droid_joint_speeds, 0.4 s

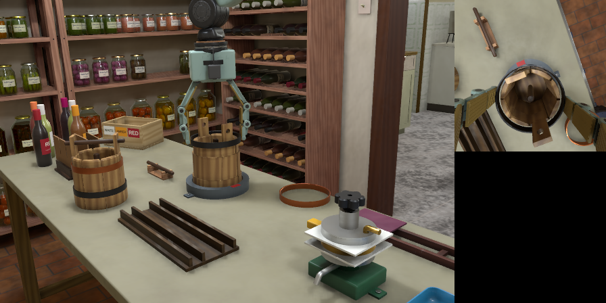R joints -13 52 79 1 49 57, 925 204 933, -1 1 -100, -71 -70 0, 143. Torso joints 152. Base. Camera 173 1146 1243, 58 -77 -28, -80 -59 -4

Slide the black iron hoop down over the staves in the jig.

[0.00, 0.06, 0.01, 0.00, -0.07, 0.00, 0.26, 0.000, 0.000, 0.000, 0.000]
